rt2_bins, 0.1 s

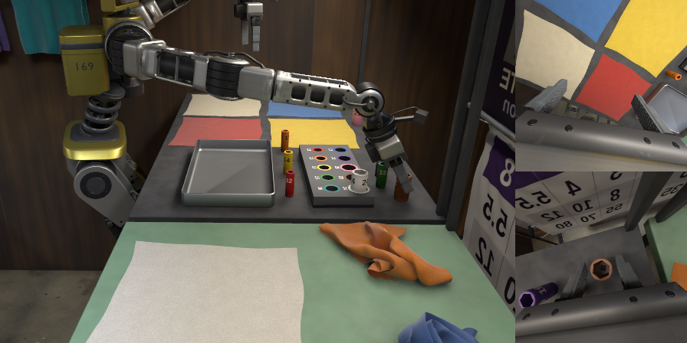R 594 -596 45, 46 -16 -88, -32 -95 0, 48. L 403 7 243, 0 0 -100, 0 -100 0, 110. Base. Camera 15 -1429 507, 25 87 -42, 96 -27 1

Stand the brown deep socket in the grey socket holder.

0 128 128 128 128 128 128 236 128 128 128 128 128 128 0 128 128 128
